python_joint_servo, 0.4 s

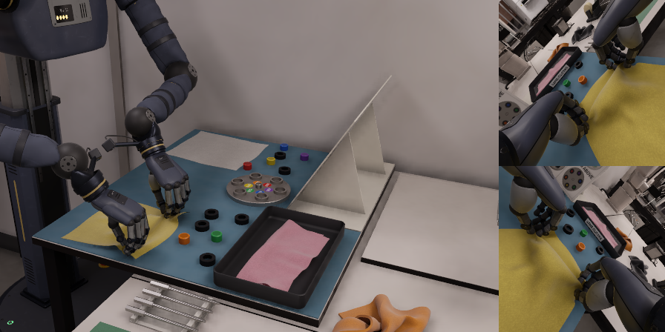R joints 33 51 -67 94 40 -35 20, 505 -225 15, 1 -3 -100, 85 52 -1, 1, tips 17 40 123, 21 65 125, 4 47 126, -12 51 122, -28 53 109. L joints 33 9 -74 86 0 -70 65, 469 -66 13, 1 0 -100, -98 20 -1, 0, tips 16 -41 122, 21 -57 124, 4 -55 124, -13 -53 122, -28 -55 109. Torso joints 769. Base. Camera 1283 -940 670, -50 76 -41, 83 56 2
right.servo_j([0.583, 0.887, -1.167, 1.648, 0.693, -0.617, 0.341])
right.gripper.move(0.001)
right.move_thumb(0.017, 0.040, 0.123)
right.move_index(0.021, 0.065, 0.125)
right.move_middle(0.004, 0.047, 0.126)
right.move_ring(-0.012, 0.051, 0.122)
right.move_little(-0.028, 0.053, 0.109)
left.servo_j([0.569, 0.152, -1.295, 1.506, -0.002, -1.225, 1.137])
left.gripper.move(0.000)
left.move_thumb(0.016, -0.041, 0.122)
left.move_index(0.021, -0.057, 0.124)
left.move_middle(0.004, -0.055, 0.124)
left.move_ring(-0.013, -0.053, 0.122)
left.move_little(-0.028, -0.055, 0.109)
torso.move(0.769)
base.move(0.000, 0.000, 0.000)

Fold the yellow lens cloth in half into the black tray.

right.servo_j([0.589, 0.898, -1.162, 1.670, 0.699, -0.632, 0.344])
right.gripper.move(0.000)
right.move_thumb(0.016, 0.045, 0.121)
right.move_index(0.021, 0.066, 0.124)
right.move_middle(0.004, 0.043, 0.124)
right.move_little(-0.027, 0.053, 0.109)
left.servo_j([0.573, 0.155, -1.289, 1.528, 0.005, -1.246, 1.129])
left.move_thumb(0.016, -0.044, 0.121)
left.move_index(0.020, -0.053, 0.123)
